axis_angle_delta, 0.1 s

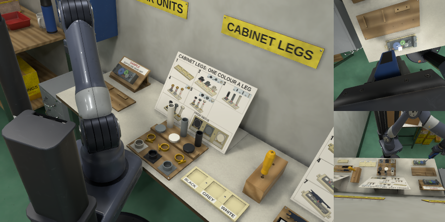R 463 346 202, 0 -1 -100, -37 -93 1, 42. Base. Camera -510 -396 877, 75 24 -62, 33 -94 4

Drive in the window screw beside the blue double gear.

position: -0.1 -0.1 -0.7; rotation: 0.29 -0.23 -0.93 0.4; gripper: 3.2
base: 0.0 0.0 0.0
